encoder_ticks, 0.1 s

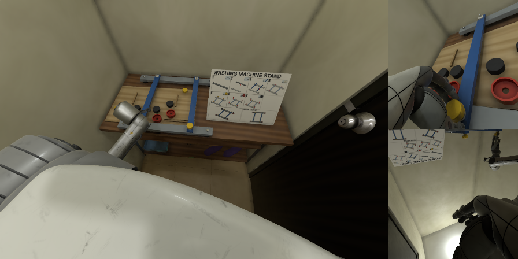R joints -58 13 -19 94 -10 101 -120, 79 -291 192, 44 -35 82, 52 85 9, 104, tips 9 -10 133, 25 112 135, 7 113 135, -11 113 131. L joints -13 29 -2 123 -5 -90 65, 409 491 81, 1 0 -100, -57 -82 0, 41, tips 14 -23 134, 25 -78 136, 6 -81 135, -11 -43 67. Torso joints 855. Base. Camera 113 26 719, 49 20 -85, 38 -93 0
1383,2191,1837,3113,1932,3193,680,104,9,-10,133,25,112,135,7,113,135,-11,113,131,1898,2373,2020,3446,1987,1026,2782,41,14,-23,134,25,-78,136,6,-81,135,-11,-43,67,855,0,0,2048

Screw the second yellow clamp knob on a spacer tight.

1384,2191,1837,3111,1931,3195,679,104,9,-10,133,25,112,135,7,113,135,-11,113,131,1959,2305,2025,3402,1884,898,2884,39,14,-24,134,25,-79,136,7,-78,135,-11,-43,70,855,0,0,2048
